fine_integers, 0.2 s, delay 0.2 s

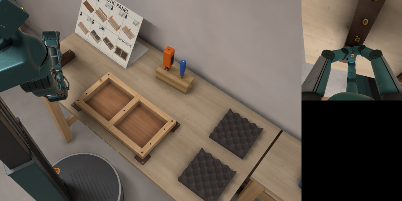R 182 464 53, 0 0 -100, 17 -98 0, 0, tips 0 -6 152, 7 4 151, -8 4 152. Base. Camera 101 -745 1351, 26 48 -84, 87 -48 0
18210,46381,5265,-31271,-2736,-59,0,0,-633,15165,718,414,15150,-757,437,15182,0,0,0

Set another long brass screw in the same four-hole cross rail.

18328,45786,8815,-31273,-2736,-61,0,0,105,14779,-311,-166,14548,302,-132,14530,3,0,2
